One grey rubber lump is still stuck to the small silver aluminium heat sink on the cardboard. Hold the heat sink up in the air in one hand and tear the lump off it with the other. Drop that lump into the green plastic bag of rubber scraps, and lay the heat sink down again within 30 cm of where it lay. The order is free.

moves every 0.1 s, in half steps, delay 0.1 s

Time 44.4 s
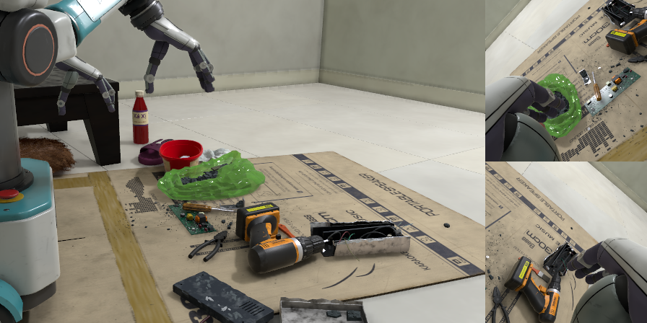C517 R464544505500600500594500535093t515490622i521603619m504605623r487605619l472601598e419518420 L404566553500600500406500465093t515510622i521397619m504395623r487394619l472399598e320468528

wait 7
R500504500 L500502500
R499514498e500512500 L497512499e503508501
R499526498e500524500 L497524499e506516499
R500524500e501524502 L500526500e506518499
R501510502e501514502 L503512501e504512500
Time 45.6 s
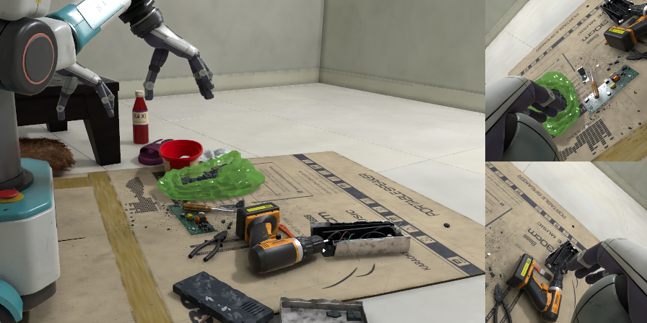C517 R464548505500600500594500535093t515490622i521603619m504605623r487605619l472601598e419521419 L404569553500600500406500465093t515510622i521397619m504395623r487394619l472399598e320470528

R503500501 L503502501
hold
hold
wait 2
Li499500500m500503500
Li498500500m500515501r500513503l500504502
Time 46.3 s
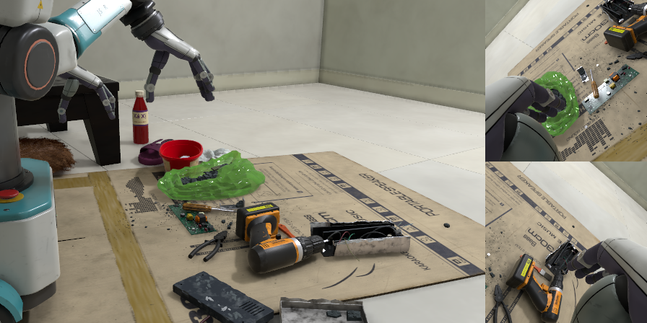C517 R464548505500600500594500535093t515490622i521603619m504605623r487605619l472601598e419523420 L404570553500600500406500465093t515510622i521397619m504395623r487394619l472399598e321471528

Li496500500m500547490r500539500l501523507
Li495500500m501558474r502565478l506551499
Lm502551464r503558462l509559480
Lm502527472r503537460l508547468
Lr502512478l505522475
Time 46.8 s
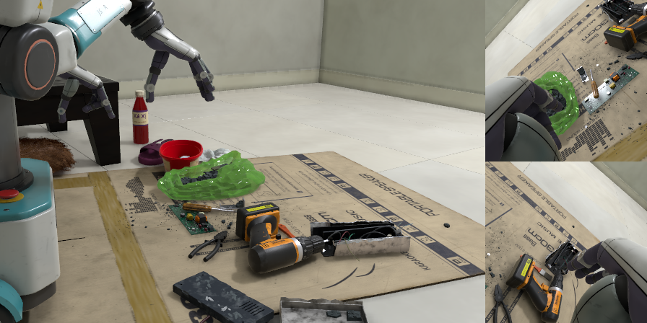C517 R464548505500600500594500535093t515490622i521603619m504605623r487605619l472601598e419523419 L404570553500600500406500465068t515510622i516397619m505458596r490461596l478454594e321471528

Lm501503495r501504490l503506487
Lr501501495l502502496
Ri499500500m500497500 Ll502501497
Ri498500500m500484501r500487503l500496502 Ll501501497
Ri496500500m500453490r500461499l501477507 Ll501500498
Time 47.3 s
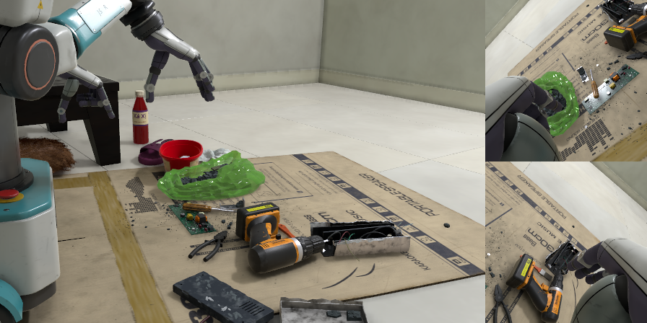C517 R464548505500600500594500535093t515490622i521603619m504604623r487605620l472601598e419523419 L404570553500600500406500465065t515510622i516397619m506464587r492468579l481468573e321471528

Ri495500500m501442474r502436478l506449499
Rm502450464r503442462l509441480 Ll501500499
Rm502473472r503464461l508453468
Rr502487475l505478473
Rm501497495l503494488
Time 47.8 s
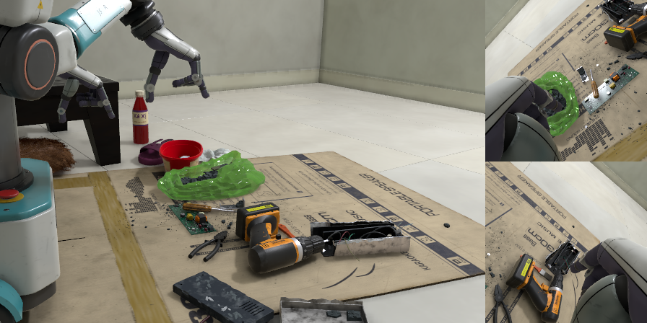C517 R464548505500600500594500535066t515490622i516603619m506538590r490534585l479536582e419523419 L404570553500600500406500465065t515510622i516397619m506464587r492468578l481468571e321471528

Rr501499496l502499497 L503500501t500499500i500501500
Rr500499497l502499497 L519504503499498503500t500495500i500504501
Rr500499498 L542510505499496507500t500492500i500507502
L567518512497494512500t500490500i500509503
Rl501500498 L585526515496492515500t500489500
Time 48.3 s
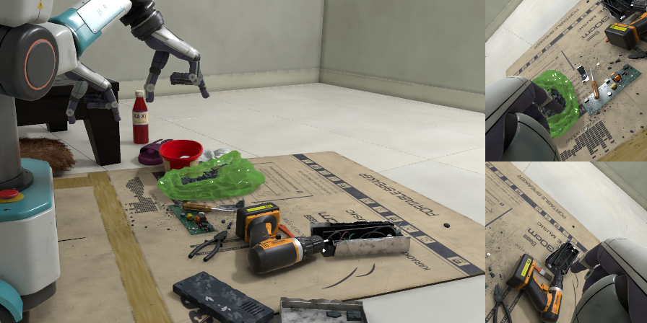C517 R464548505500600500594500535065t515490622i516603619m506537587r491531578l481532572e419523419 L410572554496600499407496463056t515504622i516402620m506464587r492468578l481468571e323476528

L594532515495490518500t500489500i500506501
L595536517495490518500t500489500i499506501
L592540520495490518500t500490500i499508501
L590542521495490518500t500493500i500507501
L590544521497490517500t500494500i500509501
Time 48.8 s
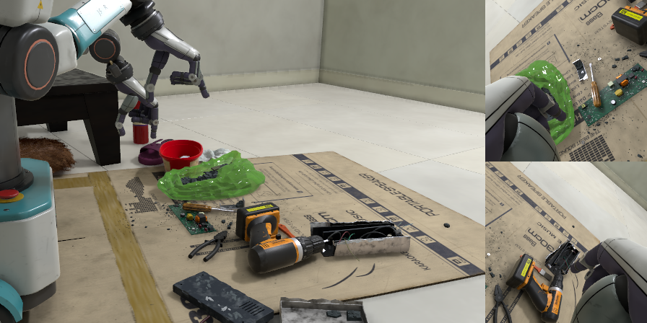C517 R464548505500600500594500535065t515490622i516603619m506537587r491531578l481532571e419523419 L435582559481598493413479455035t515489622i515413622m506464587r492468578l481468571e344503532

L589548522497490517500t500496500i500509501
L587550523495490518500t500496500i500508500
L586552525495490518500t500496500i500503500
L582554527498492514500t500501500
L578558527500496509500t500501500i500501500
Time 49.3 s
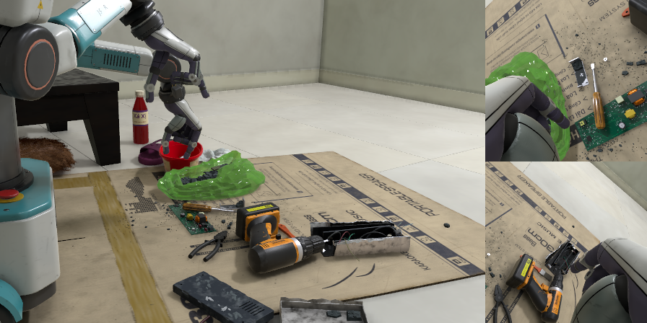C517 R464548505500600500594500535065t515490622i516603619m506537587r491531578l481532571e419523419 L459596565465593486422463449023t515482622i515423623m507464587r492468578l481468571e377520537

L571562527t500499500
L568564525500500500500t500501500i500501500
L555556519t501490498i501510499m500501498r500501498l501500498
L540544515t500498500i500501500m500500499r499500500l501500500
L521526508i500499500
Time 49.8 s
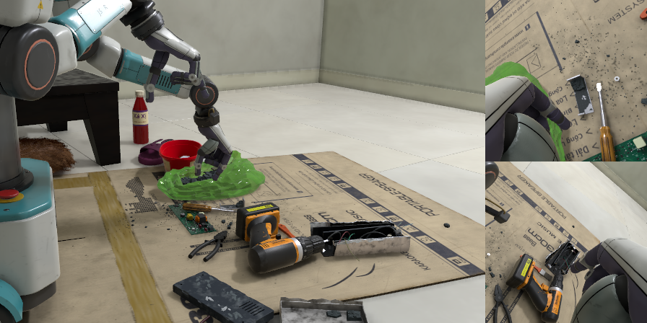C517 R464548505500600500594500535065t515490622i516603619m506537587r491531578l481532571e419523419 L476612571462591485424460448018t515479622i516428623m507464586r492469577l482468570e404522541

hold
Lm500500501
hold
hold
L508512503
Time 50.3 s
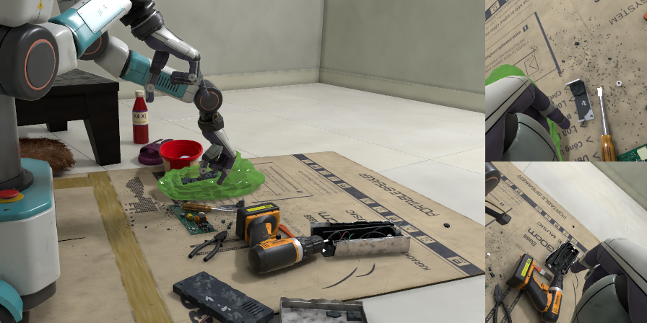C517 R464548505500600500594500535065t515490622i516603619m506537587r491531578l481532571e419523419 L478614572463592485424461448021t515480622i515424623m507464587r491468578l482468571e409522542

L516528506e537490519
L520542506e553484520
L517550508
L513544501
L507532501
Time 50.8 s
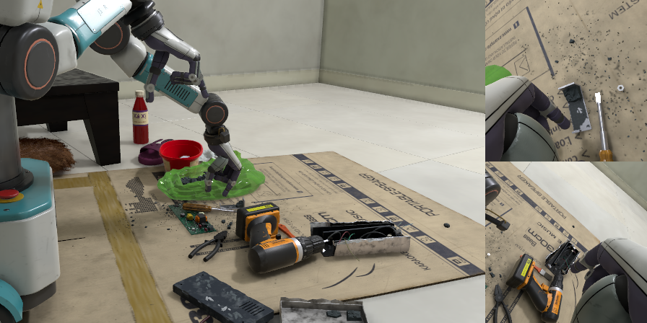C517 R464548505500600500594500535065t515490622i516603619m506537587r491531578l481532571e419523419 L482623573463592485424461448021t515480622i515424623m507464587r491468578l482468571e420518545

L502524499
L500518500
L500512500
hold
hold
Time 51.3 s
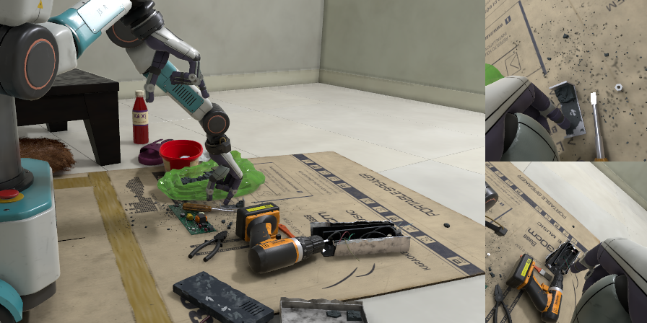C517 R464548505500600500594500535065t515490622i516603619m506537587r491531578l481532571e419523419 L483629574463592485424461448021t515480622i515424623m507464587r491468578l482468571e431515546

hold
L488500497
L474500492
L466500493
L467500499
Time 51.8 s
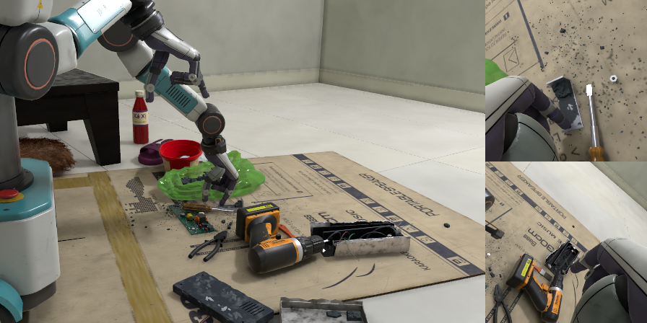C517 R464548505500600500594500535065t515490622i516603619m506537587r491531578l481532571e419523419 L479629572463592486424461448021t515480622i515424623m507464587r491468578l482468571e426517545

L468502506
L468504508
L470506511
L471506513
L474504516
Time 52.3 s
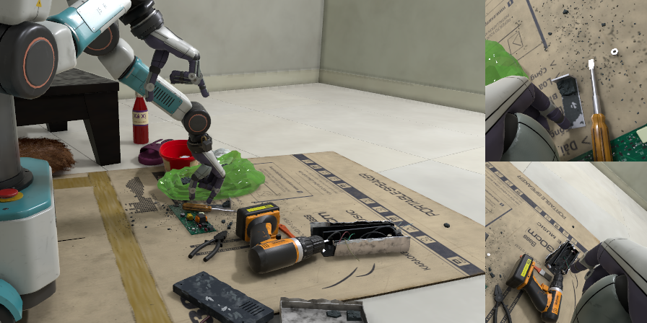C517 R464548505500600500594500535065t515490622i516603619m506537587r491531578l481532571e420523420 L470628574463592486424461448021t515480622i515424623m507464587r491468578l482468571e415520545

L475502518
L488488512499496498500
L499476503501492497500
L510468498504486494500
L515472500505480491500
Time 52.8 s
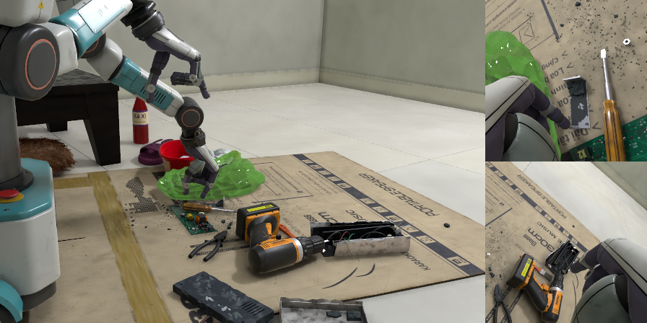C517 R464548505500600500594500535065t515490622i516603619m506537587r491531578l481532571e419523420 L467624577465593485425463445021t515480622i515424623m507464587r491468578l482468571e407521546

L516480497504474489500
L518482496505468487500
L518486496507468486500e491506480
L521488497507468486500e493504490
L519490498507468486500e498502490
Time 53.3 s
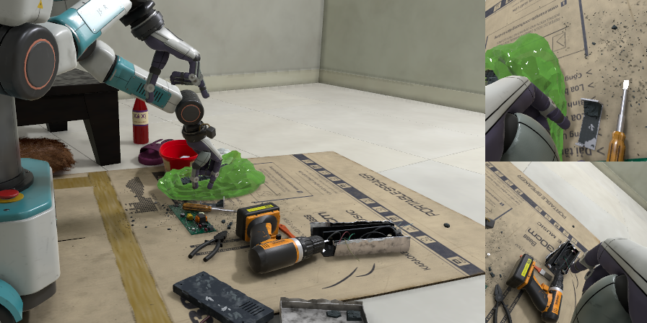C517 R464548505500600500594500535065t515490622i516603619m506537587r491531578l481532571e419523419 L473619576481597482440474425021t515480622i515424623m507464587r491468578l482468571e403522540

L520492496505468487500e502502486
L522494495505468487500e507502486
L522498495507468486500e510502489
L518498496506474489500e509500496
L512500497503482492500e507500501
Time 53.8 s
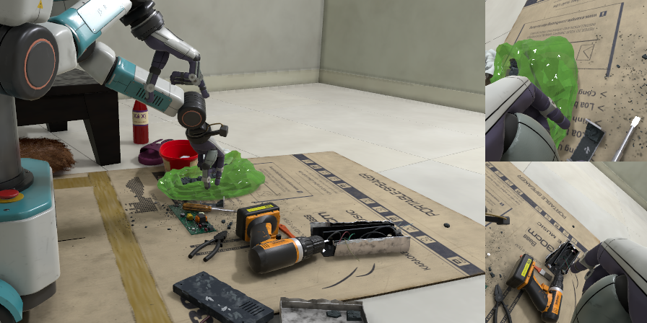C517 R464548505500600500594500535065t515490622i516603619m506537587r491531578l481532571e419523419 L479618575499599485462485409021t515480622i515424623m507464587r491468578l482468571e403523537

L506500499503490497500e505500502
hold
L500500500500500500500
hold
hold
L501500502501494497500t500498500i500501500
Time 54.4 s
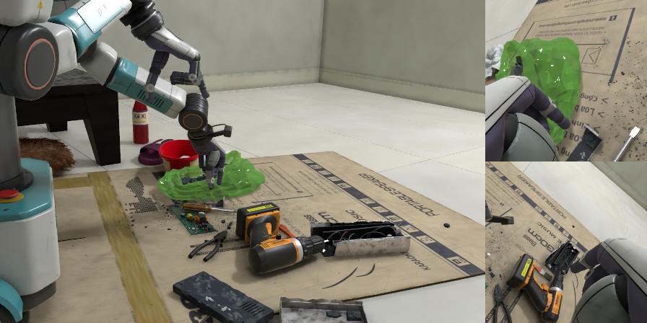C517 R464548505500600500594500535065t515490622i516603619m506537587r491531578l481532571e419523419 L480618575502599486468487406021t515480622i515424623m507464587r491468578l482468571e405523537

L504502505501488493500t500493499i500506500m500500498r500501498l501500499e503500501
L505508506503482488500t500498500i500501500m499500500r500500499l501499500e508500503
L506512508505476487500i500501500e515500494
L507518506504474485500m500500501
L509524505504474485500
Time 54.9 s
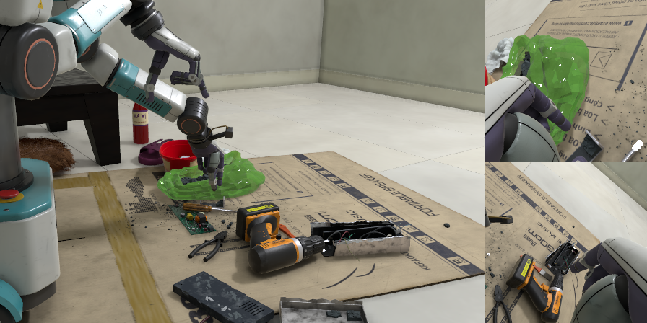C517 R464548505500600500594500535065t515490622i516603619m506537587r491531578l481532571e419523419 L481619577511599489480492402017t515477622i516427623m506464587r491468578l482468570e406523536

L505530502505476487500
L506532499505480487500
L503532501503488492500
L503530501
L503526501
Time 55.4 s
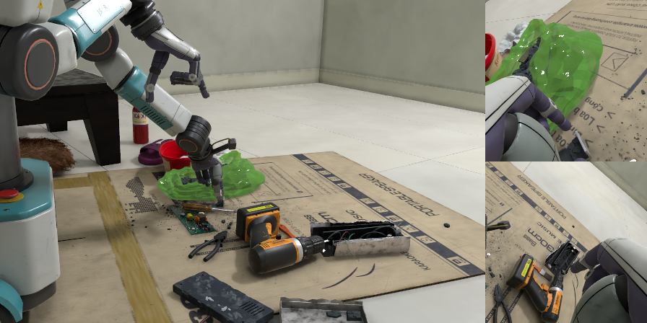C517 R464548505500600500594500535065t515490622i516603619m506537587r491531578l481532571e419523419 L483627577524597496498497400018t515478622i516427623m506464587r491468578l482468571e418522534

L503520501
L501510502
hold
hold
L500500500
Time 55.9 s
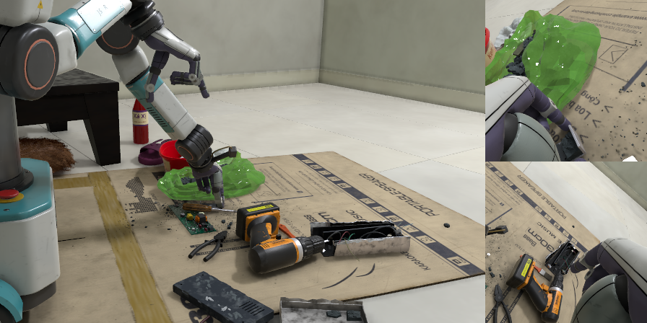C517 R464548505500600500594500535065t515490622i516603619m506537587r491531578l481532571e419523419 L484632578525597496499497400018t515478622i516427623m506464587r491468578l482468571e428518536

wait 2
Lt500497500i499502500
L498500501t500494500i500505500
Li500506500
Lt500495500i500507500
Lt500495500i500506499
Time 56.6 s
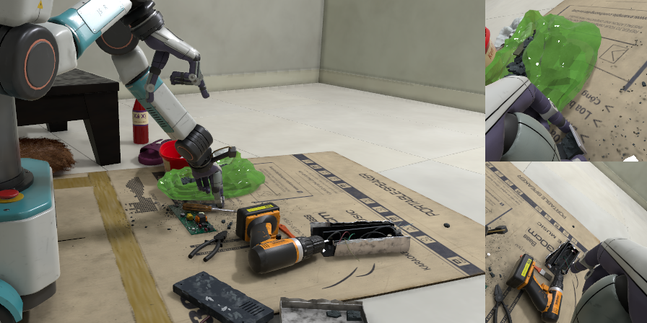C517 R464548505500600500594500535065t515490622i516603619m506537587r491531578l481532571e419523419 L483632578524597496499497400011t515474622i515431623m506464587r491468578l482468571e428519536

Lt500495500i501506499
Lt500499499i500501500
Lt501492497i501507499m500501498r500501498l501500499
Lt501485495i502515497m500502496r500501496l501501496
Lt502481493i503521495m500502496l502501496
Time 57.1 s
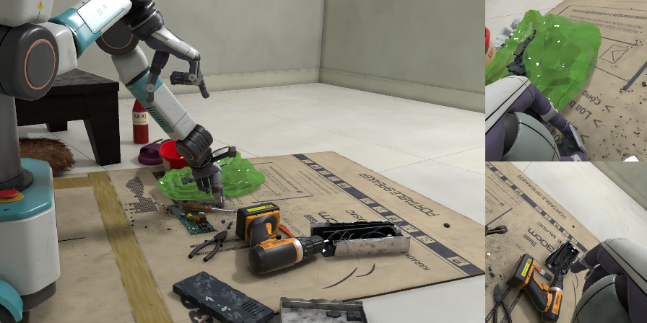C517 R464548505500600500594500535065t515490622i516603619m506537587r491531578l481532571e419523419 L483632578524597496499497400006t515471622i515435623m506464587r491468578l482468570e428519536

Li503519495m500502496r500501496l502501496
Lt502478492i503519494m500502496r500501496l502500496
Lt502479493i503518495m500502496r500501496l501501496
Lt502478492m500501496r500501496l501501496
Lm500501496r500501496l501500496
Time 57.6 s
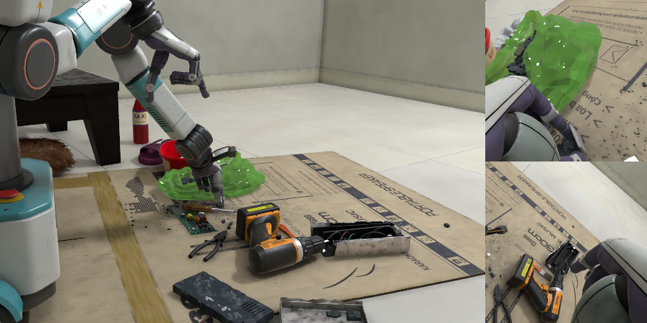C517 R464548505500600500594500535065t515490622i516603619m506537587r491531578l481532571e419523419 L483632578524597496499497400003t515470622i516437622m506467581r491470573l483469564e428519536

Li503520494m500501496r500501496l501500496
Lm500501496r500501496
L500502500m500501496r500500496l500500498
Lm500500496r500500496l500499498
hold
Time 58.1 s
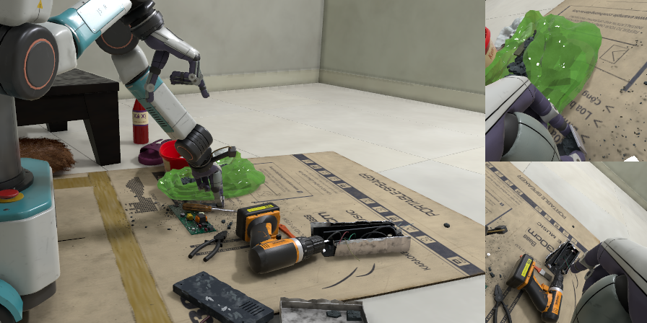C517 R464548505500600500594500535065t515490622i516603619m506537587r491531578l481532571e419523419 L483632578525597497499497400002t515470622i516437622m507468575r492471568l483470558e428518536

Lm500500497r500500496
hold
Lt503480492m500499498
hold
hold
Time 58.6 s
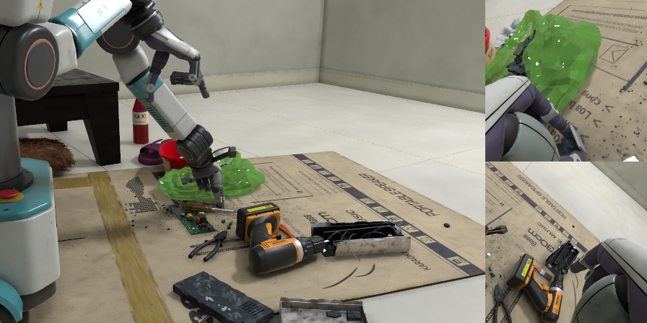C517 R464548505500600500594500535065t515490622i516603619m506537587r491531578l481532571e419523419 L484632578524597496499497400002t515470622i516437622m507468571r492471564l483469556e428518536

hold
hold
hold
hold
hold
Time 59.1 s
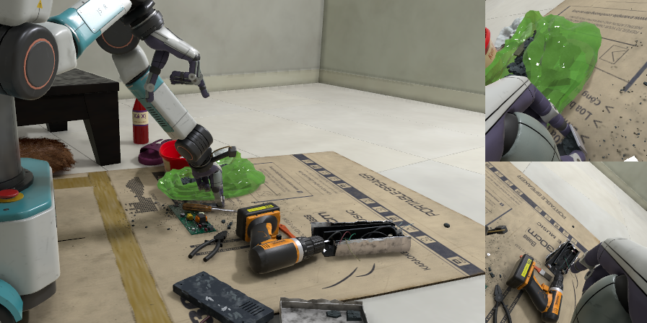C517 R464548505500600500594500535065t515490622i516603619m506537587r491531578l481532571e419523419 L484632578525597496499497400003t515470622i516437622m507467570r492471564l483469556e428518536

hold
hold
hold
hold
hold
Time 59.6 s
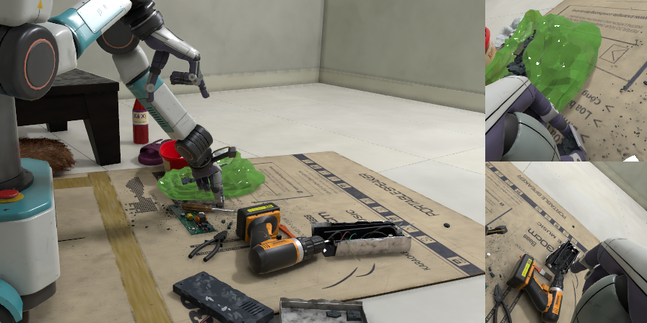C517 R464548505500600500594500535065t515490622i516603619m506537587r491531578l481532571e419523419 L484632578524597496499497400003t515470622i516437622m507467570r492471564l483469556e428518536

hold
hold
hold
hold
hold
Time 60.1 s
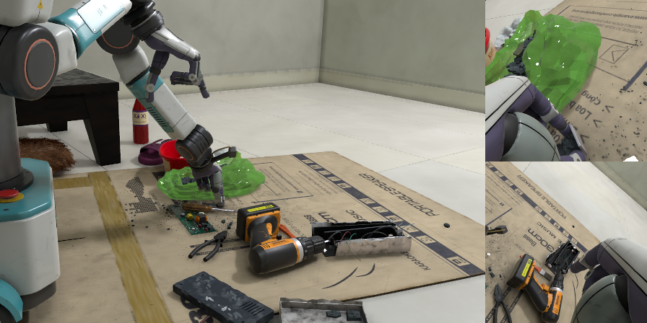C517 R464548505500600500594500535065t515490622i516603619m506537587r491531578l481532571e419523419 L484631578525597497499497400003t515470622i516437622m507467570r492471564l483469556e428518536

hold
hold
hold
hold
hold
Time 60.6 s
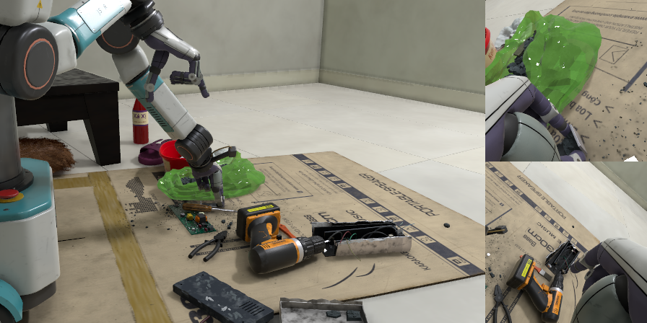C517 R464548505500600500594500535065t515490622i516603619m506537587r491531578l481532571e419523419 L483632578524597496499497400003t515470622i516437622m507467570r492471564l483469556e428518536

hold
hold
hold
hold
hold
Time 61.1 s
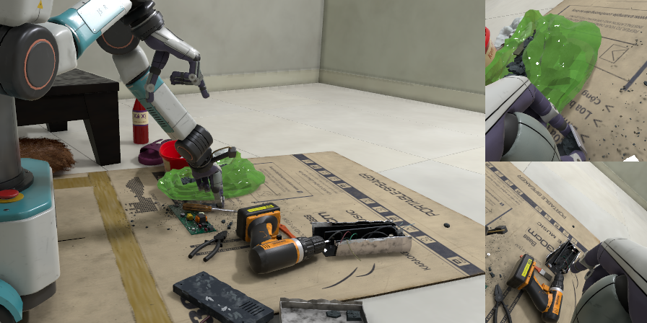C517 R464548505500600500594500535065t515490622i516603619m506537587r491531578l481532571e419523419 L484632578524597496499497400003t516470622i516437622m507467570r492471564l483469556e428518536

hold
hold
hold
hold
hold
